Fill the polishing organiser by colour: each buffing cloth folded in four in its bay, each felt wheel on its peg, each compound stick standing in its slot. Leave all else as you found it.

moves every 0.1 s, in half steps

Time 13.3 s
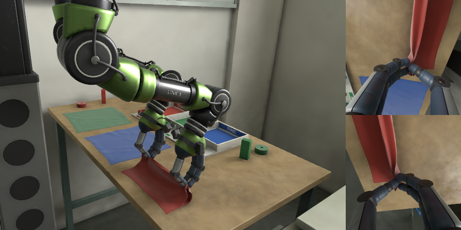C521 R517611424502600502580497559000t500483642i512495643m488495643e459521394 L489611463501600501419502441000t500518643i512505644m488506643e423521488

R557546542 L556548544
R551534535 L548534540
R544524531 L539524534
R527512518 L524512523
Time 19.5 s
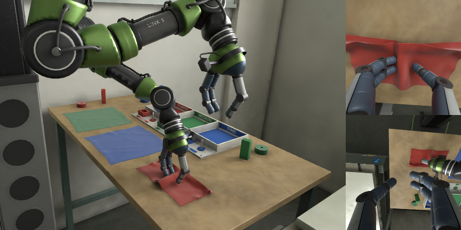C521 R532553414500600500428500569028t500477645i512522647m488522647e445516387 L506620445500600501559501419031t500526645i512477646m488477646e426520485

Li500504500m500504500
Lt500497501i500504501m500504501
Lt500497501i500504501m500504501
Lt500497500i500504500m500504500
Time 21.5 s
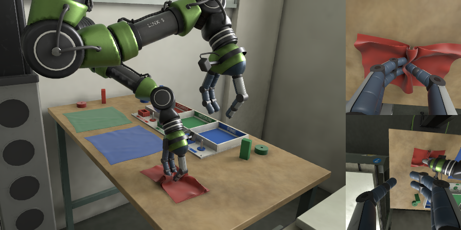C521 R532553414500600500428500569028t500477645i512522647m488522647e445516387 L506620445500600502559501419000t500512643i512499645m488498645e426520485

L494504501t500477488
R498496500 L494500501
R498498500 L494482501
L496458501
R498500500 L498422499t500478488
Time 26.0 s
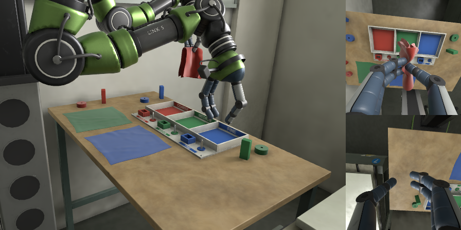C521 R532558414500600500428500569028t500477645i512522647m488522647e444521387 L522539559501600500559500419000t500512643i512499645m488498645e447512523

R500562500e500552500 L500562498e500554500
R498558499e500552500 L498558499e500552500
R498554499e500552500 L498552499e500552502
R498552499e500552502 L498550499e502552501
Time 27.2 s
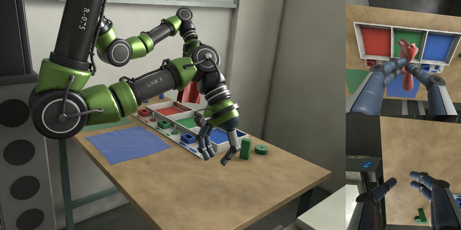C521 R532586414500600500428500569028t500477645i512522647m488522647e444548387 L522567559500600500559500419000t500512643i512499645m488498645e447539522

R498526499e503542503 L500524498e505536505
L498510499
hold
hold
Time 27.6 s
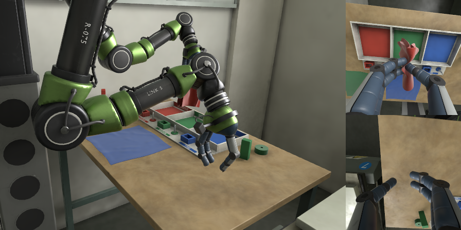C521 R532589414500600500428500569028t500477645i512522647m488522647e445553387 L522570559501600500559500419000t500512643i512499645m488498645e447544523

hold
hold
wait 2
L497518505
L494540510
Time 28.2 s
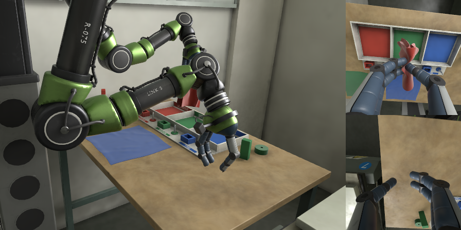C521 R532590414500600500428500569028t500477645i512522647m488522647e445553387 L522571559501600500559500419000t500512643i512499645m488498645e447544523

L492562516
L489572521
L486574526
L479570532500500500500
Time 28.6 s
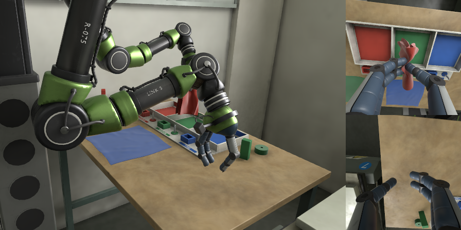C521 R532590414500600500428500569028t500477645i512522647m488522647e445553387 L521581562500600500559500419000t500512643i512499645m488498645e445545523

L470554540
L462536548
L457526553
L456522556
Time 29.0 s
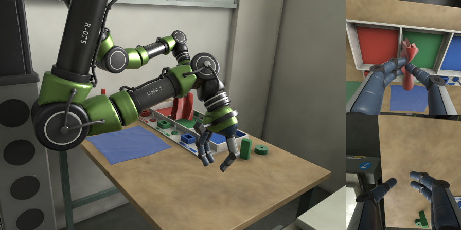C521 R532590414500600500428500569028t500477645i512522647m488522647e445553387 L515590571500600500559500419000t500512643i512499645m488498645e443545525

L457526553
L459530553
L460538550
L462542548
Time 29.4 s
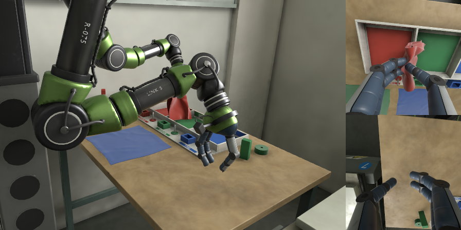C521 R532590414500600500428500569028t500477645i512522647m488522647e445553387 L508596580500600500559499419000t500512643i512499645m488498645e441544529

L463546544
L465548543
L466550541
L466552539
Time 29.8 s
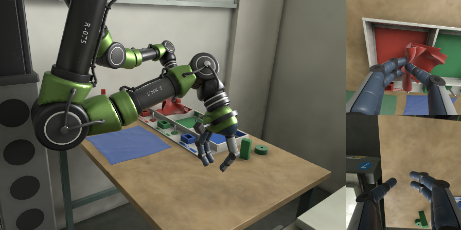C521 R532590414500600500428500569028t500477645i512522647m488522647e445553387 L502604588500600500559499419000t500512643i512499645m488498645e440543533

L470550538
L471546535
L474538531
L477530526
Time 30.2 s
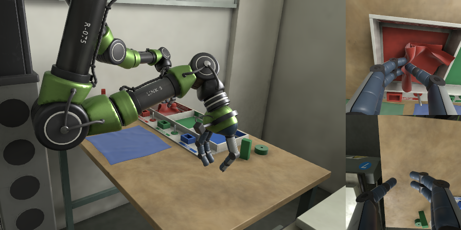C521 R532590415500600500428500569028t500477645i512522647m488522647e445553387 L498612594500600500559499419000t500512643i512499645m488498645e440540538

L485518516
L491508506
hold
hold
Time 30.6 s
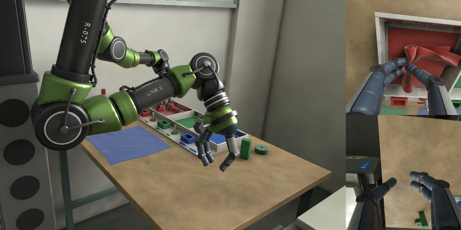C521 R532590415500600500428500569028t500477645i512522647m488522647e445553387 L496615597500600500559500419000t500512643i512499645m488498645e439539540

L500498498
hold
hold
hold
L501498498
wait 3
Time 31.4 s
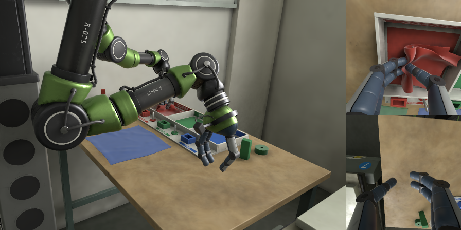C521 R532590414500600500428500569028t500477645i512522647m488522647e445553387 L496615596500600500559500419000t500512643i512499645m488498645e440539540

R490500521500492500500t500496500i500505500m500504500 L498494499t500479489i500516491m500516492
R482502547500484500500t500492500i500508500m500508500 L498490499t500487494i500506496m500506496
R470504583500470500500 L499482496t500505500i500487501m500487501
R463506612500462502500 L501470496t500518502i500479502m500474502
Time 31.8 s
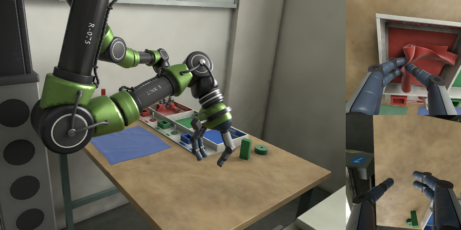C521 R529590421500600499423501563040t500471645i512528647m488528647e447553384 L496614596500600500559500419000t500511643i512497645m488496645e439539540

R455508632502454501500 L504440493t500522503i500475502m500472502
R449510643502452501500 L504414489500494502500t500517502i500479501m500481501
R448508646502450501500 L490402474500474502500t500507501i500488500
R446508646501450504500 L473410457499450502500t500501500m500498500
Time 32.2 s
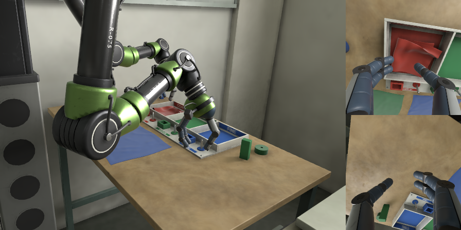C521 R521592448500600499407500537044t500469645i512530647m488530647e460555382 L496600594500600501565501424044t500532646i512471647m488470646e438542536

R448508646501448504500 L454440443498428500500
R448508648503448503500 L444472437498414500500
R448508648503450503500 L438496437498406500500
R448508648502450501500 L436504437499404502500
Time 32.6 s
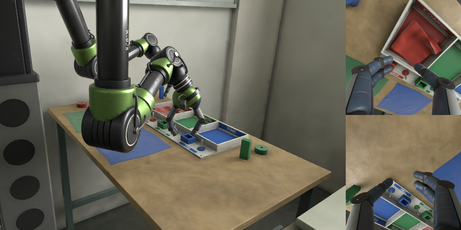C521 R512593473499600499400499507044t500469645i512530647m488530647e470558393 L487595584499600499594501465044t500531646i512470647m488470647e427552521

R448508648502450501500 L436504437500402502500
R448508648502450501500 L438504437500404502500
R450508647503450503500 L438504438502406501500
R450508647503448503500 L441504440502410501500
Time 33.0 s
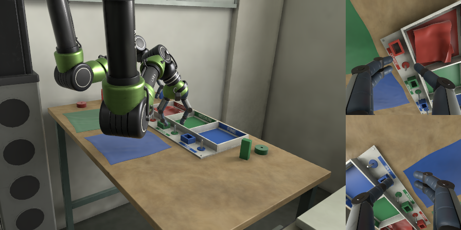C521 R505595496499600499402498482044t500469645i512530647m488530647e474558410 L477596575498600499599502514044t500531646i512470647m488470647e415558502

R452508647503450503500 L451504450502424501500
R453506641502452501500 L462502462500442500500
R462504618502460501500 L478500478500466500500
R472504589502470501500
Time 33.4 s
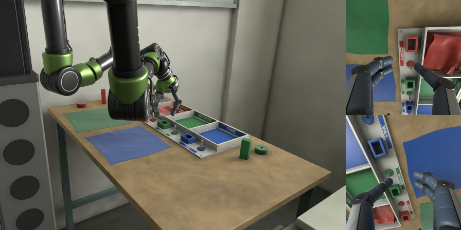C521 R496596521498600498412497453044t500469645i512530647m488530647e475555428 L470596568499600499586502551044t500531646i512470647m488470647e408559491

R483502551502482501500
R493500522
hold
L499498494
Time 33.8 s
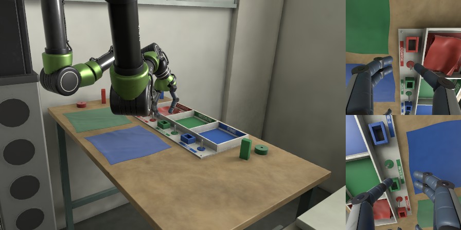C521 R495597526498600498415497448044t500469645i512530647m488530647e475553433 L470596568499600499586502552044t500531646i512470647m488470647e407559490

hold
hold
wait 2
R503498495
hold
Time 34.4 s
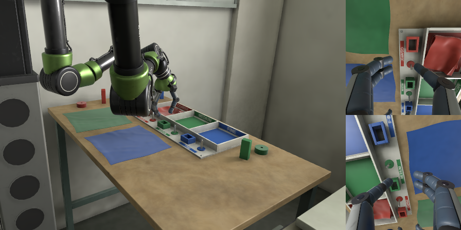C521 R495596526497600499414497448044t500469645i512530647m488530647e475554433 L470596568498600499586502551044t500531646i512470647m488470647e407559490

hold
hold
hold
B498502500
B493509500
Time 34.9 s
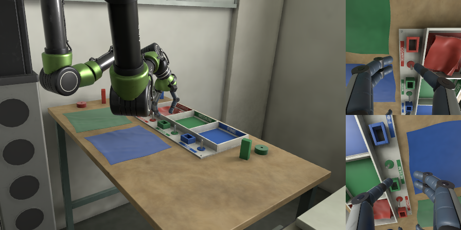C521 R495597526497600499414497448044t500469645i512530647m488530647e475554432 L469596568498600499586502551044t500531646i512470647m488470647e407559490

B486520500
B479530500
R488498503 B472539500
B467546501
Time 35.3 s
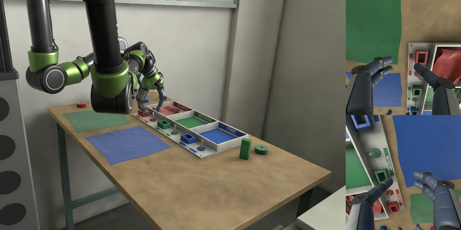C521 R479596531497600499414497448044t500469645i512530647m488530647e461554437 L453596573498600499586502552044t500531646i512470647m488470647e393559494

B464550501
B463552500
B463552500
B464549500
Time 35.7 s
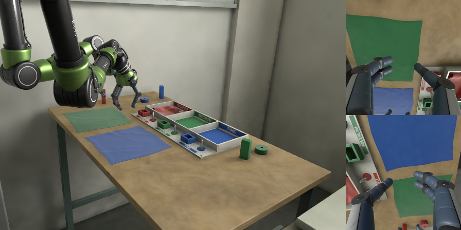C521 R452597540498600499415497448044t500469645i512530647m488530647e436554446 L426596582499600499586502552044t500531646i512470647m488470647e368559503

B467545500
B472539500
B478530501
B485520501
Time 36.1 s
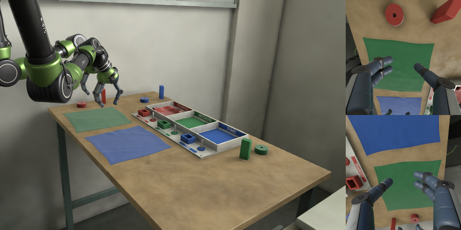C521 R435596546498600499415497448044t500469645i512530647m488530647e416554452 L409596588499600499586502552044t500531646i512470647m488470647e348559510

B493510500
hold
hold
hold
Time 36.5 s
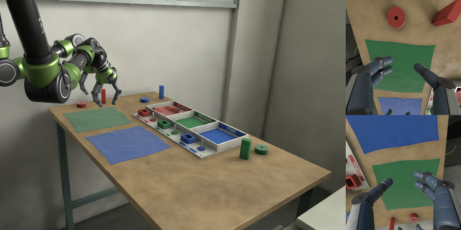C521 R434597546497600499415497448044t500469645i512530647m488530647e413554453 L408596588498600499586502552044t500531646i512470647m488470647e345559511

hold
hold
L496498499
hold
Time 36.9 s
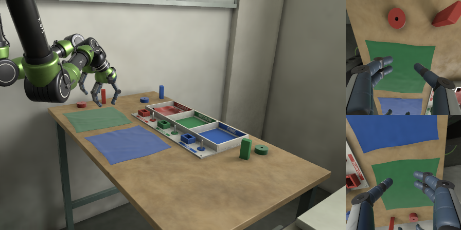C521 R432596547498600499415497448044t500469645i512530647m488530647e413554453 L407596589499600499586502552044t500531646i512470647m488470647e345559510

hold
R497518497 L497518497
R489540498 L491540496
R481570498 L484572493500498500500
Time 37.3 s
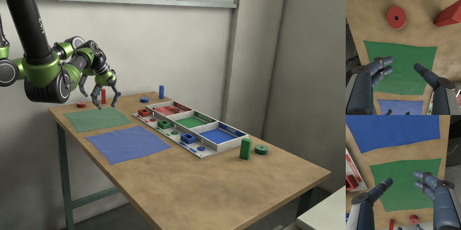C521 R432601547497600499415497448044t500469645i512530647m488530647e413554453 L406601589498600499586502552044t500531646i512470647m488470647e344559510

R479592499 L482592494
R485596497 L486596495
R493588497502498500500 L493586496
R500566498 L497564497
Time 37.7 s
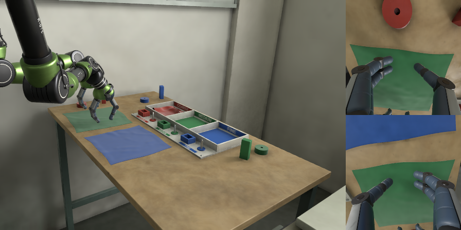C521 R430615547498600498415497448044t500469645i512530647m488530647e412554452 L404615588498600498585502552044t500531646i512470647m488470647e343558508

R499544496 L499544496502500501500
R500522498 L499524496
R499508496
R499506496
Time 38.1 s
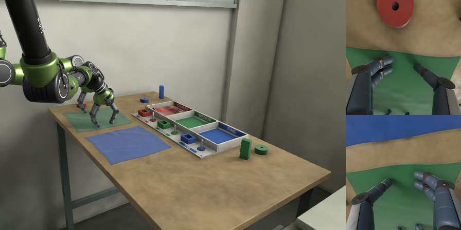C521 R430620547498600500415498447044t500469645i512530647m488530647e412554452 L404620588498600500585501552043t500531645i512470646m488470647e343558507

hold
hold
Rt500504500i500495500m500495500 Lt500496500i500505500m500505500
hold
Lm500505500
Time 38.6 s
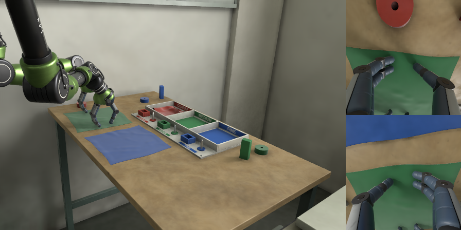C521 R430620547498600500415498447039t500470645i512527647m488527647e412554452 L404620588499600500585501552038t500529645i512473646m488473647e343558507

Rt500504500i500495500m500495500 Lt500496500i500505500m500505500
Ri500495500m500495500 Li500505500m500505500
Rt500504500i500495500m500495500 Lt500496500m500505500
Rt500504500i500495500m500495500 Li500505500m500505500
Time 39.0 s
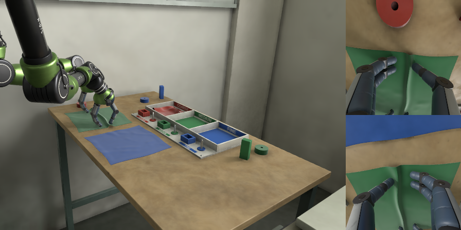C521 R430620547498600500415498447033t500472645i512522646m488522647e412554452 L404620588499600500585501552032t500527645i512478646m488478646e343558507

Ri500495500m500495500 Lt500496500i500504500m500505500
Rt500504500i500496500m500495500 Li500504500m500505500
Rt500499500i500496500m500495500 Lt500502501i500504500m500505500
Ri500496500m500495500 Li500504500m500505500
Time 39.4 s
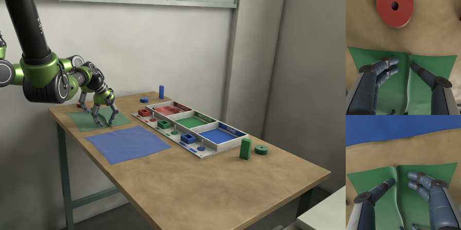C521 R430620547498600500415498447026t500473645i512517646m488516646e412554452 L404620588498600500585501552024t500524645i512483646m488484646e343558507

Ri500496500m500495500 Li500504500m500504500
Ri500496500m500495500 Li500504500m500505500
Ri500496500m500495500 Li500504500m500505500
Ri500496500m500495500 Li500504500
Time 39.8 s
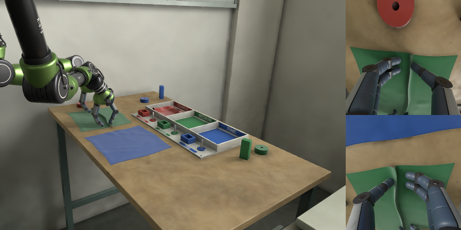C521 R430620547498600500415498447022t500472645i512512646m488511646e412554452 L404620588498600500585501552020t500525645i512487646m488489646e343558507

Ri500496500m500496500 Li500504500m500505500
Ri500496500m500496500 Li500504500m500505500
Rt500499501i500496501m500496501 Li500504500
Ri500496501m500496501 Li500504500m500505500
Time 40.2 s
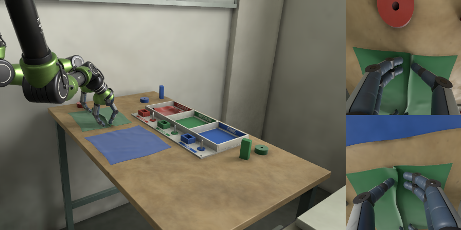C521 R430620547498600500415498447018t500472645i512508646m488507647e412554452 L404620588498600500585501552016t500525645i512491646m488493646e343558507

Ri500496500m500495500 Li500504500m500505500
Ri500495500m500495500 Li500504500m500505500
Ri500495500m500495500 Li500504500m500505500
Ri500496500 Li500504500
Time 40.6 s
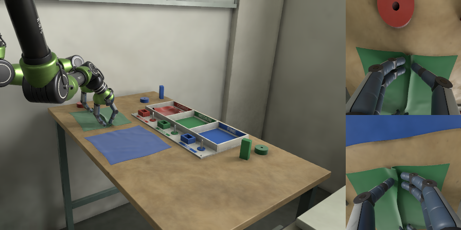C521 R430620547498600500415498447013t500472645i512503646m488502647e412554452 L404620588498600500585501552012t500526645i512495646m488498647e343558507

Rt500506498i500497498m500496498 Li500504500
Rt500517495i500490495m500489494 Lt500495499i500503499m500503498
Rt500527489i500484490m500483489 Lt500485495i500510495m500511494
Rt500524490i500484491m500484490 Lt500475490i500516490m500518489
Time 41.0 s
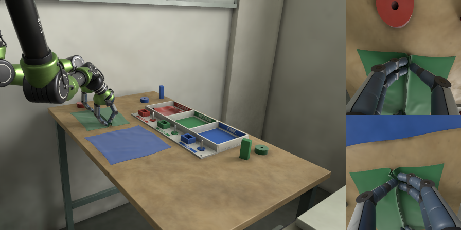C521 R430620547498600499415498447000t500481643i512496643m488495643e412554452 L404620588498600500585502552000t500518643i512502644m488504644e343558507

Rt500521491i500486492m500485491 Lt500476490i500516490m500517490
hold
R499498496 L499500496i500513493
R500488500 L501488498
R503470503 L506470499
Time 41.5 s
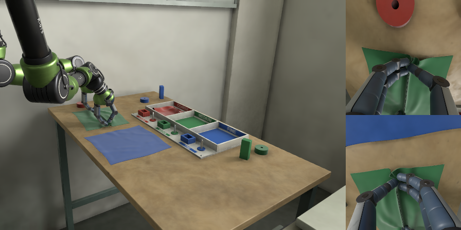C521 R430620547498600499415498447000t500482643i512496643m488495643e412554452 L404620588498600499585502552000t500516642i512504643m488505643e343558507

R511444510 L513444503
R520420516 L523420509i500514492
R532406521 L535404516
R543398527 L547398524
